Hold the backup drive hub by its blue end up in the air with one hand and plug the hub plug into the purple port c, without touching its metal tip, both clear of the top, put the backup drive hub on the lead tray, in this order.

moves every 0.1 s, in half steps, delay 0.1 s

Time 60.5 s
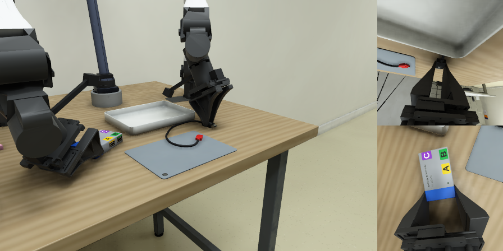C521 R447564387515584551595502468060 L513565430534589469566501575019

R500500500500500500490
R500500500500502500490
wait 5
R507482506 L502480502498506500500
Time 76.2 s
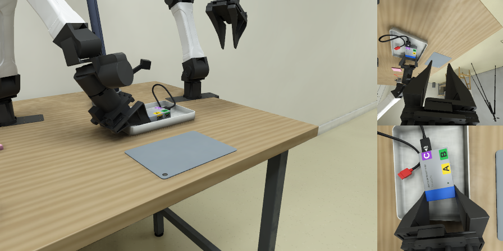C521 R468564432532586540576502435060 L528518462483588456586492450036

R509506504
R506506501500502500500
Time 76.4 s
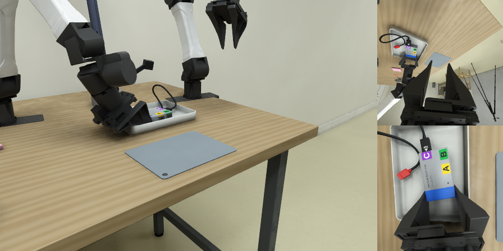C521 R469564432532586539576502435060 L528518462483588456586492450036

R504504499
hold
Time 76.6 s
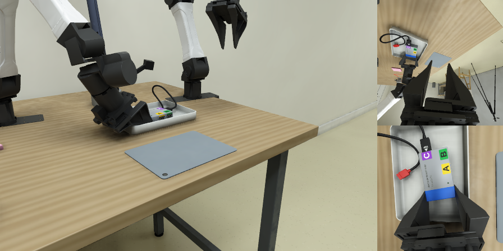C521 R469564433532586539575503434060 L528518462483588456586492450036

hold
hold
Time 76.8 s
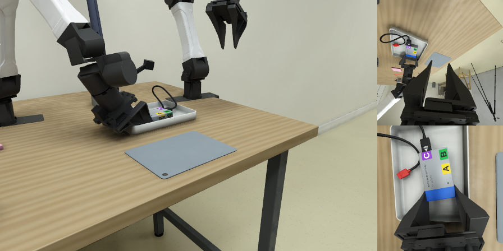C521 R469564433532586539575502434060 L528518462483588456586492450036

hold
hold
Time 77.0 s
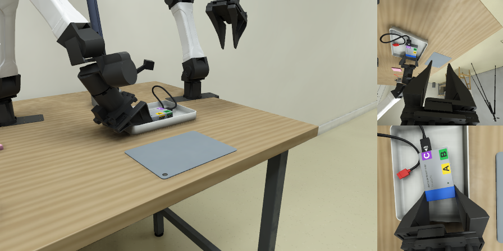C521 R469564433532586539575502434060 L528518462483588456586492450036

hold
hold
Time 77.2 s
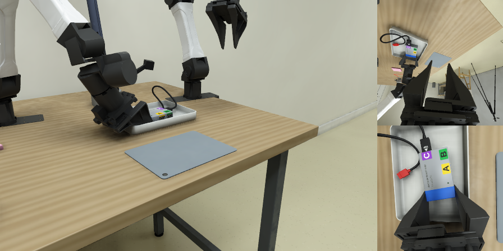C521 R469564433532586539575502434060 L528518462483588456586492450036

hold
R502502498498500500511
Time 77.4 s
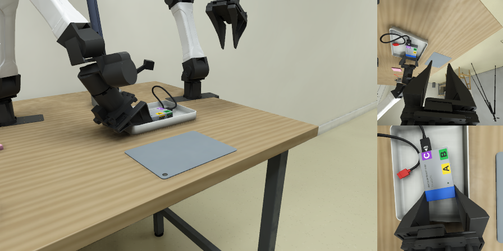C521 R469564433532586539575502434060 L528518462483588456586492450036

hold
R502502498
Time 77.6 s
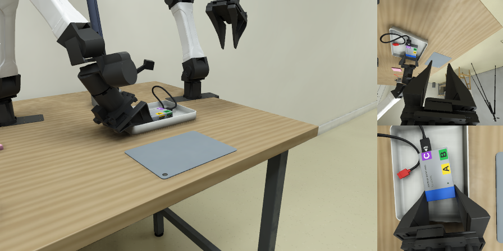C521 R469564433532586539575502434070 L528518462483588456586492450036

R503498497498500500504
R503484497
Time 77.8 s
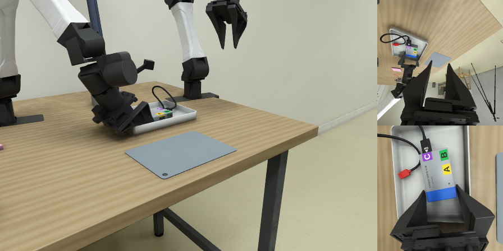C521 R469564433532586539575502434075 L528518462483588456586492450036

R501466496
R494442490
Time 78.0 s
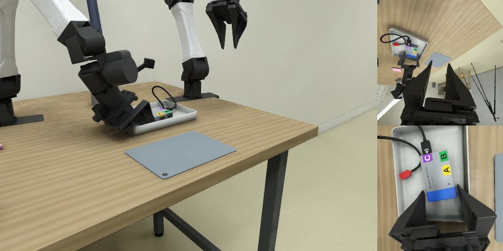C521 R470562433532586539575502434075 L528518462483588456586492450036

R487424485
R480424479
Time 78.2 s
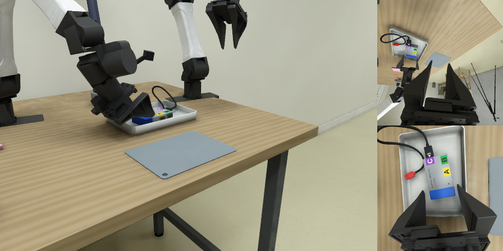C521 R469557432532586539575502434075 L528518462483588456586492450036

R477432476
R478448481
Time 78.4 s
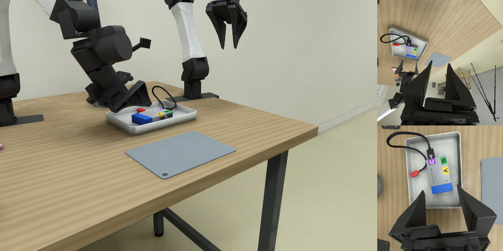C521 R467550429532587539575502434075 L528518462483588456586492450036

R483460486
R492476492
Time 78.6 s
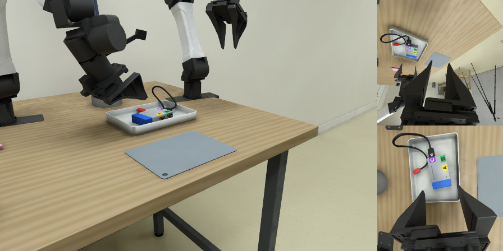C521 R465545428532587538575502434075 L528518462483588456586492450036

hold
hold
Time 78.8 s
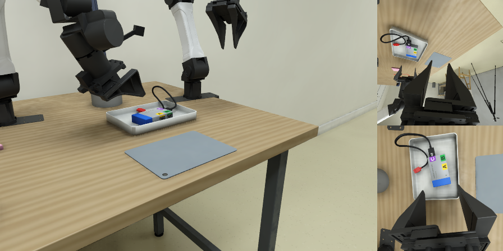C521 R465543427532587538575502434075 L528518462483588456586492450036

hold
hold
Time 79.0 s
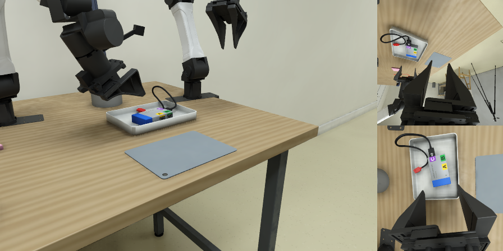C521 R465543427532587538575502434075 L528518462483588456586492450036

hold
hold
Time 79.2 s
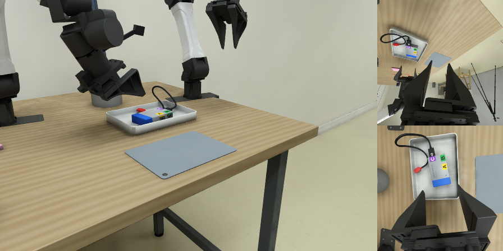C521 R465543427532587538575502434075 L528518462483588456586492450036

hold
hold
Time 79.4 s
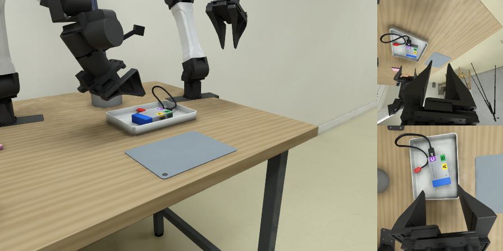C521 R465543427532587538575502434075 L528518462483588456586492450036

hold
hold
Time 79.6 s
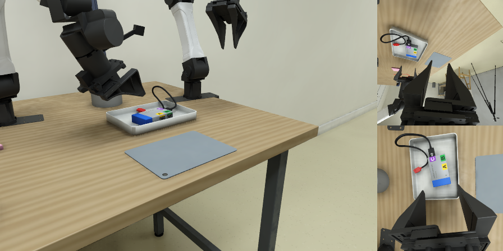C521 R465543427532587538575502434075 L528518462483588456586492450036

done
